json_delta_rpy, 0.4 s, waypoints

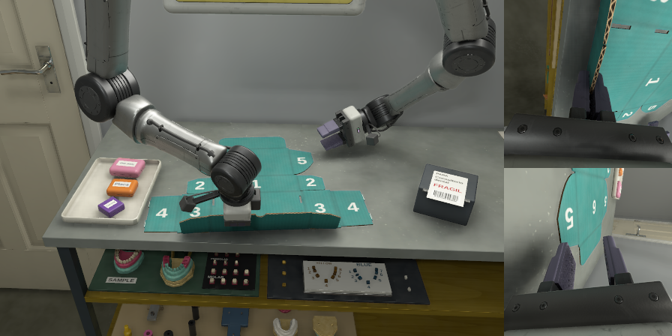R 315 -162 59, -29 89 -34, -21 29 93, 38. L -26 52 52, 32 3 -95, 94 9 32, 3. Base. Camera -780 -22 704, 82 5 -57, 5 -100 0

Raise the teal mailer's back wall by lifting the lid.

{"right": {"position": {"x": -0.4, "y": -0.2, "z": -0.3}, "rotation": {"roll": -0.2, "pitch": 0.0, "yaw": 0.0}}, "left": {"position": {"x": 0.6, "y": 2.7, "z": 6.4}, "rotation": {"roll": -3.0, "pitch": 0.5, "yaw": 0.0}, "grip": 0.00}, "base": {"forward": 0.0, "left": 0.1, "turn_left": 0.0}}
